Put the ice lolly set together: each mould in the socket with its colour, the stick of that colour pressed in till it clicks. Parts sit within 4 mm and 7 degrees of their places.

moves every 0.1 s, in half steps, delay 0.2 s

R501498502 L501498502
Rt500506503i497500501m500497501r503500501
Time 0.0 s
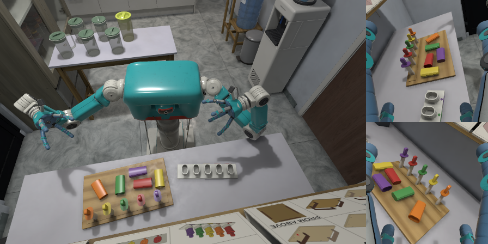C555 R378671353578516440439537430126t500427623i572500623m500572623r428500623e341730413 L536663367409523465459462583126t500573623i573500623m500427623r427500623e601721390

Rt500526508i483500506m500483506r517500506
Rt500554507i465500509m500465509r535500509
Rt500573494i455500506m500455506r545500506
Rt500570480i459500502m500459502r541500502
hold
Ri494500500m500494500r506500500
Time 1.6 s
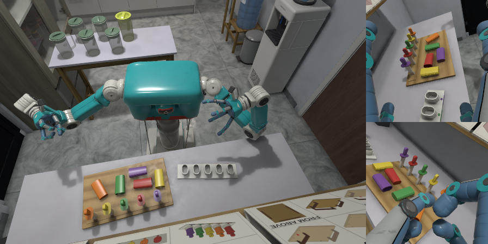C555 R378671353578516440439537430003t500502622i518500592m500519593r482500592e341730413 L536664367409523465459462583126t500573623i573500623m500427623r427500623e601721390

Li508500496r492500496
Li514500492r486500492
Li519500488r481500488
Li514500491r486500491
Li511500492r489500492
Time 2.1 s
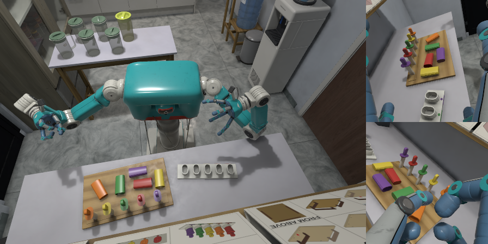C555 R378671353578516440439537430006t500500623i519500591m500520591r481500591e341730413 L536664367409523465459462583126t500573623i588500614m500427623r412500614e601721390

Li505500496r495500496
Li503500497r497500497
Rt500501500m500498501
Rt500496500m500493502
Rt500486503 Li501500500r499500500
Rt500486503m500493502
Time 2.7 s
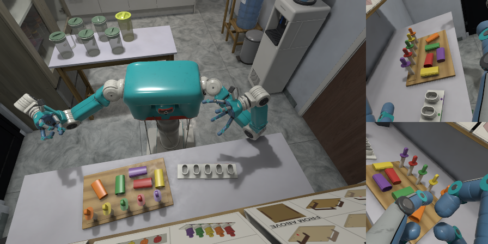C555 R378671353578516440439537430004t500500623i519500591m500518592r481500591e341730413 L536664367409523465459462583126t500573623i595500609m500427623r405500609e601721390

Rt500486502m500493502
Rt500486501m500493501
Rt500486501m500493501
Rt500486500m500494502
Rt500486499m500496503
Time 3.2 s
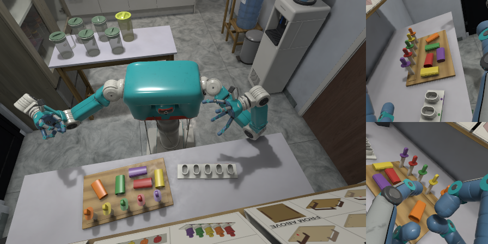C555 R378671353578516440439537430015t500479626i519500591m500508595r481500591e341730413 L536664367409523465459462583126t500573623i596500609m500427623r404500609e601721390

Rt500486498m500498504
Rt500487497m500500505
Rt500491497m500501505
Rt500497497m500502505
Rt500502498m500502505
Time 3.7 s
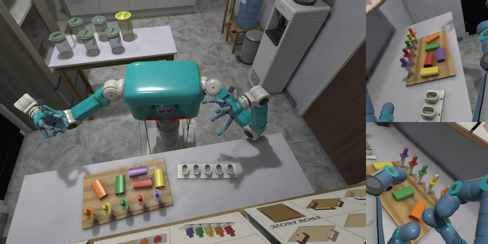C555 R378671353578516440439537430034t500457623i519500591m500504601r481500591e341730413 L536664367409523465459462583126t500573623i596500609m500427623r404500609e601721390

Rt500504498m500502505
R499496503m500502505
R499494503m500503505
Rm500503505
Rm500503505
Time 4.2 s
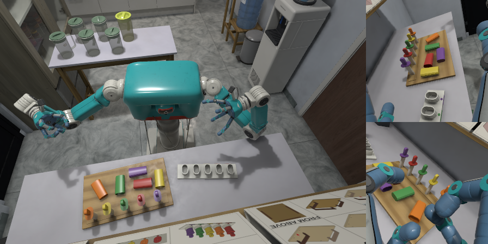C555 R378671354578516440439537430034t500460621i519500591m500508609r481500591e341729413 L536664367409523465459462583126t500573623i596500609m500427623r404500609e601721390

Rt500499500m500503505
Rt500499501m500503505
R499496503t500499501m500504504 L499496503
R499490503t500498501m500504504e499494503 L499490503e506492506
R499480503m500504504e499482505 L499480503e510480513
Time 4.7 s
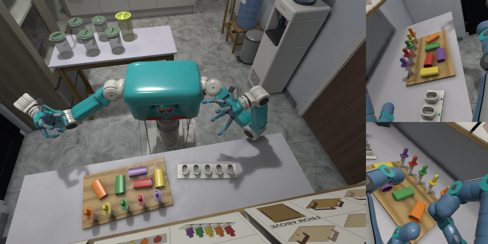C555 R378671354578516440439537430039t500459621i519500591m500512616r481500591e341729413 L536664367409523465459462583126t500573623i596500609m500427623r404500609e601721390

R500470504m500504504e499472510 L500470504e512470516
R500462504m500504504e499462510 L500462504e511462519
R499452503m500503503e499454510 L499452503e510452517
R499444503498500501500t500498501e498446508 L501444502498500501500e509444516
R501442502t500496501e495444507 L501442502e508442514
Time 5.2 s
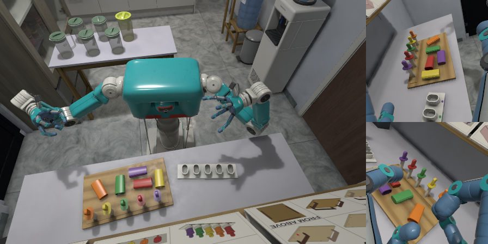C555 R378662354578515440439537430048t500458622i519500591m500519623r481500591e341720414 L535655368409523466459462583126t500573623i596500609m500427623r404500609e604711394

R501448502e497450506 L500450500e506448510
R500454500e499456505 L498454501e503454510
R500460500e501462506 L499458503e502458511
R499458503e501460506 L501458502e502458511
R499454503e501458506 L501456502e503456510
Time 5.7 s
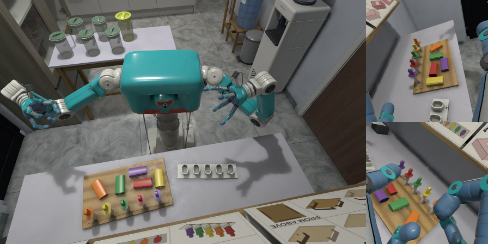C555 R378649354578516440439536429052t500454623i519500591m500520623r481500591e340707416 L535642368409523465459463583126t500573623i596500609m500427623r404500609e606698397

R500454500e499456505 L500454500e503452510
R500458500e500458507 L500456500e503456510
R501458502e500458507 L501456502e502456508
R501458502e500460504 L499458503e502458508
R500456500e500460504 L498458501e502458508
